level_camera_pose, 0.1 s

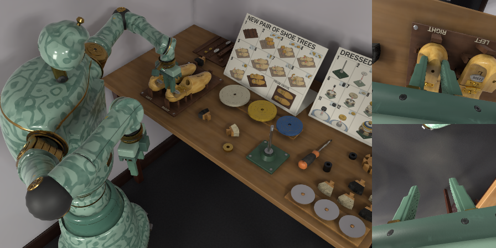R -195 862 707, -1 100 0, 20 0 98, 53. L -128 1025 1250, -1 100 -2, -70 1 71, 23. Base. Camera 1982, -4 71 71, 100 6 0
R451716427499600500520500598053 L468756563499600498430501571023 B500500500

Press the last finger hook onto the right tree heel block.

L468757562499600498430501571013
